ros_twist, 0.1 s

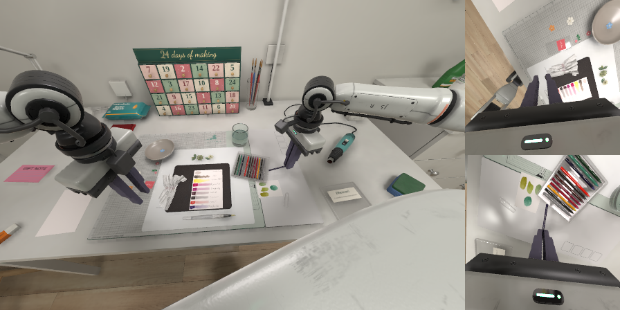R 378 -342 51, 0 -2 -100, 99 -11 0, 4. L 404 118 118, 0 0 -100, 81 -59 0, 20. Base. Head -22 49. Camera 142 -30 482, 61 -25 -75, -38 -92 0

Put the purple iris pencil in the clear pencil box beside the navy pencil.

right_twist: {linear: {x: 0.071, y: 0.082, z: -0.008}, angular: {x: -0.10, y: -0.06, z: 0.66}}
right_gripper: {position: 0.000}
left_twist: {linear: {x: 0.000, y: 0.000, z: 0.000}, angular: {x: 0.00, y: 0.00, z: 0.00}}
left_gripper: {position: 0.020}
cmd_vel: {linear: {x: 0.000, y: 0.000}, angular: {z: 0.00}}
head: {pan: 0.00, tilt: 0.00}
